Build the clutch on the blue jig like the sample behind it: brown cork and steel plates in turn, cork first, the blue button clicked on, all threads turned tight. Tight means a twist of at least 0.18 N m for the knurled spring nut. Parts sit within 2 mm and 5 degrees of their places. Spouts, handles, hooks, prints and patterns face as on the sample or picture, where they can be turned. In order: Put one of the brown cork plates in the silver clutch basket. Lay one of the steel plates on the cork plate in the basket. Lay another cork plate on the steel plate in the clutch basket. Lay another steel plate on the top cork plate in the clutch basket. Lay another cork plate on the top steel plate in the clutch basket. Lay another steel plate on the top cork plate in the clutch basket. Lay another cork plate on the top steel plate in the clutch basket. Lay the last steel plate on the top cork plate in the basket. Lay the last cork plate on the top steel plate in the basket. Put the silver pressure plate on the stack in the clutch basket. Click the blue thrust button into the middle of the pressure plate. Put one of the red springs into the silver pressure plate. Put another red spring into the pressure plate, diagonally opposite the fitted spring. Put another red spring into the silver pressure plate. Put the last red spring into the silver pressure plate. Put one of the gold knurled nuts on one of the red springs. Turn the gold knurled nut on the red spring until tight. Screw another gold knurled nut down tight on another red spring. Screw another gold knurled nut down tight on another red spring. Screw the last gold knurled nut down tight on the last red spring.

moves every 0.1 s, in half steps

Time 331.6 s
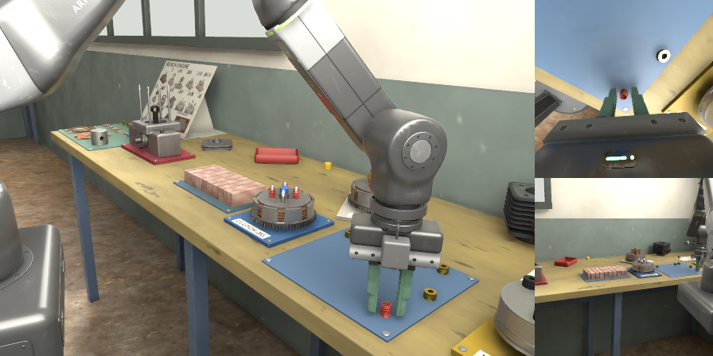C518 R545588372500600500597500477026e491453377

hold
hold
hold
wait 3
R497480504
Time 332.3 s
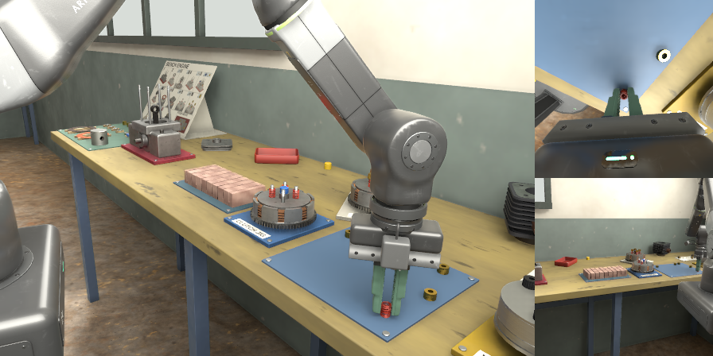C518 R545588372500600500597500477013e491453377

R494460510
R483452538
R469454567
R461462587
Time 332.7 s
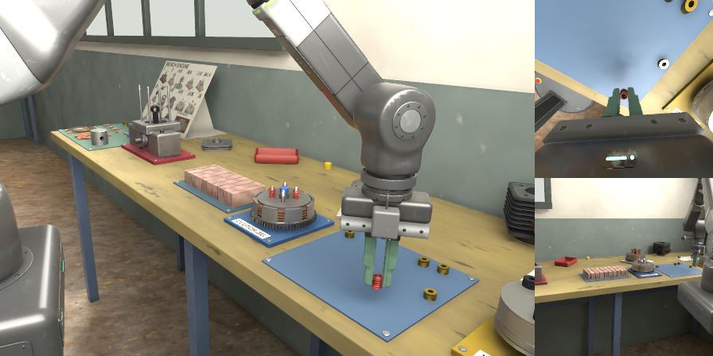C518 R543580377501600500597500477013e485447380

R458472593
R457476596501500502500
R457476596
R457476596
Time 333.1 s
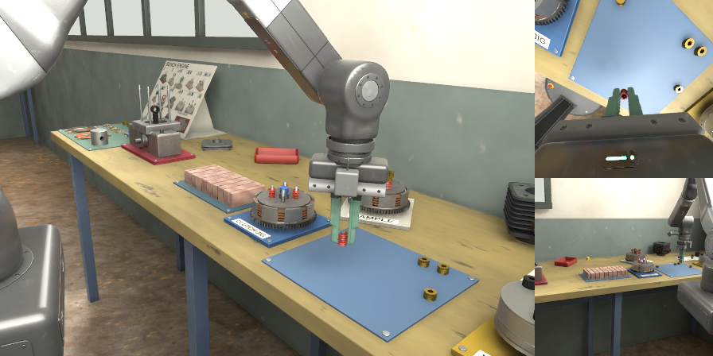C518 R532573400500600500597500477013e475442391

R457476596
R457476596
R456476594
R456476594
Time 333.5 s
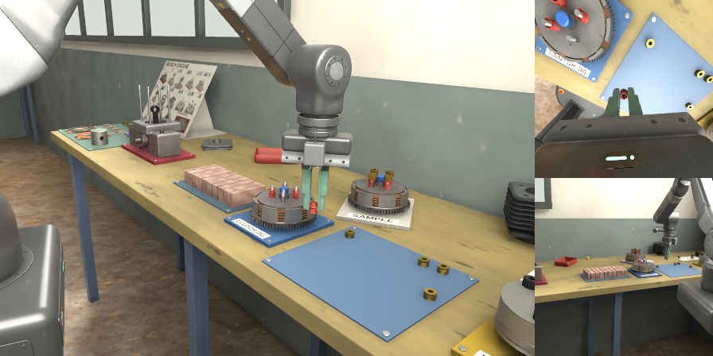C518 R523568421500600500597500477013e466439400

R458476595
R458476595
R461480587
R472498559
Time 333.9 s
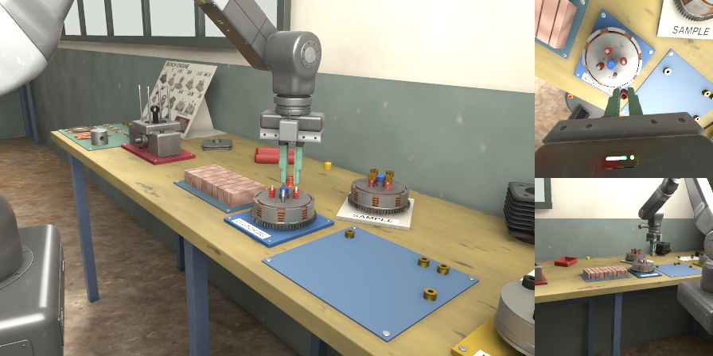C518 R515564439500600500597500477013e458439408

R482516531
R493514513
R499504503
hold
